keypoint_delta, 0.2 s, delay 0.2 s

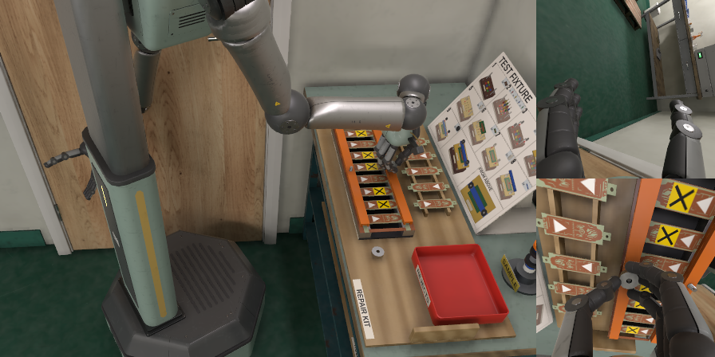R 363 991 1044, 0 100 0, -94 -1 -35, 22, tips 0 -16 144, 23 8 144, 0 24 148, -23 8 144. L -564 1190 1151, -64 47 -61, -63 -77 7, 126, tips 0 76 145, 23 -74 147, 0 -74 147, -23 -74 147. Base. Camera 1845, 2 71 70, 100 -3 0

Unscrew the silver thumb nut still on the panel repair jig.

R498502499488500493513500503t500500500i500501500m500498500r500501500 L500500500 B500500500
